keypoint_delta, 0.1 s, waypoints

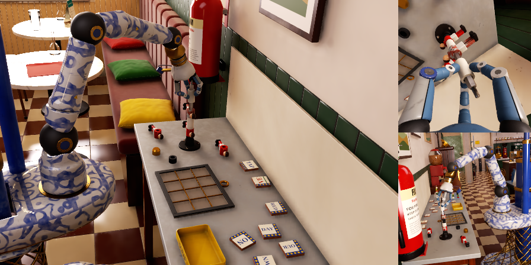R -7 608 1484, 29 91 28, 67 -41 62, 23, tips 0 -19 145, 17 9 146, -17 10 146. Base. Camera 841, 2 46 89, 100 -4 0

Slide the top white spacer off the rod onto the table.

R499426500510495509491507490t500508496i488494494m513494494 B500499500
